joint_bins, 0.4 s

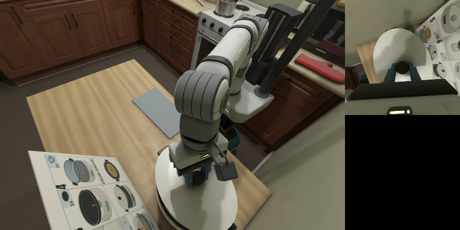R joints -25 41 47 15 81 125, 675 346 1108, 6 30 -95, 98 -19 0, 33. Torso joints 427. Base. Camera 808 390 1499, -39 -47 -79, -82 57 7

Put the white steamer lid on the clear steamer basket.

128 127 135 128 122 127 1 128 128 128 128
